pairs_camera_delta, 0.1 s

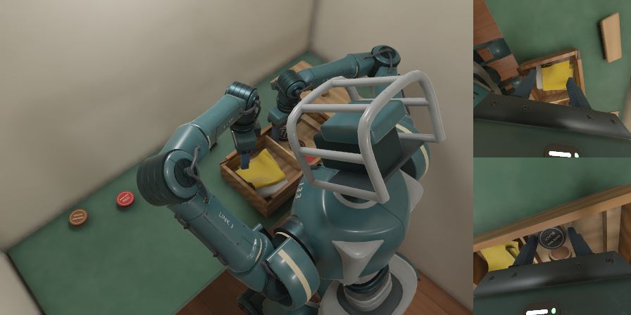R 150 -77 1256, 0 60 80, 80 -48 36, 61. L 13 -7 1048, 1 60 80, -23 -78 59, 60. Base. Camera 1013, -2 -60 -80

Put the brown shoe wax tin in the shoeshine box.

R: position x=+1 y=-5 z=-7 | L: position x=-8 y=+2 z=-1 grip=+12 | base forward=+0 left=+0 turn_left=+0.0
